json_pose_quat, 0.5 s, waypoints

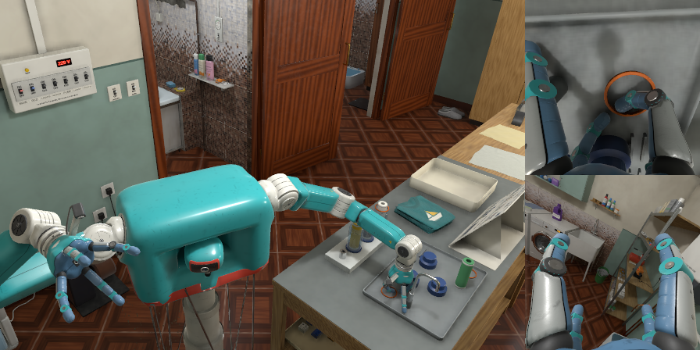R 413 -291 1446, 90 44 -7, 39 -86 -33, 126, tips 0 -73 123, 72 0 123, 0 72 123, -72 0 123. L 242 662 826, 0 -1 -100, -45 -89 1, 14, tips 0 14 112, 96 0 109, 0 -14 111, -94 0 111. Base. Camera 1012 -295 1996, -76 39 -52, 45 89 2
{"right": {"position": [0.413, -0.291, 1.446], "rotation": [0.263, -0.731, -0.043, -0.629], "gripper": 0.126, "thumb": [0.000, -0.073, 0.123], "index": [0.072, 0.000, 0.123], "middle": [0.000, 0.072, 0.123], "ring": [-0.072, 0.000, 0.123]}, "left": {"position": [0.242, 0.662, 0.826], "rotation": [0.005, 0.972, -0.233, -0.001], "gripper": 0.014, "thumb": [0.000, 0.014, 0.112], "index": [0.096, 0.000, 0.109], "middle": [0.000, -0.014, 0.111], "ring": [-0.094, 0.000, 0.111]}, "base": [0.000, 0.000, 0.000]}

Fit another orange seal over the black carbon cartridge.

{"left": {"position": [0.242, 0.662, 0.825], "rotation": [0.004, 0.972, -0.233, -0.001], "gripper": 0.003, "thumb": [0.000, 0.008, 0.111], "index": [0.097, 0.000, 0.108], "middle": [0.000, -0.009, 0.111], "ring": [-0.096, 0.000, 0.108]}}
